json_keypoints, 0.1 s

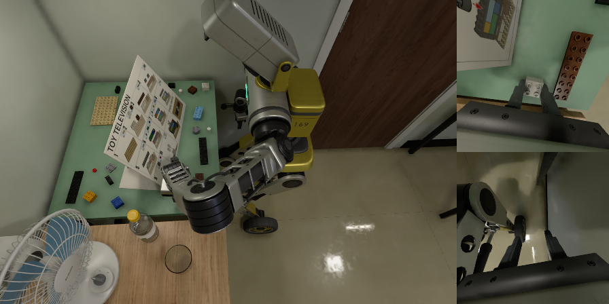R 90 -281 521, 0 0 -100, 18 -98 0, 48. L 333 254 777, 0 0 -100, -100 3 0, 31. Base. Camera 208 590 1677, -4 -51 -86, -100 2 4
{"right": {"points": [90.0, -280.7, 641.2, 83.5, -247.4, 521.2, 95.8, -313.9, 521.1]}, "left": {"points": [332.2, 253.6, 896.8, 307.3, 254.5, 776.8, 357.8, 252.9, 776.9]}, "base": [0.0, 0.0, 0.000]}

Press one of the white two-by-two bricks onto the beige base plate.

{"left": {"points": [332.2, 253.7, 904.8, 312.3, 254.4, 784.8, 352.9, 253.1, 784.9]}, "base": [-0.3, 0.0, 0.000]}
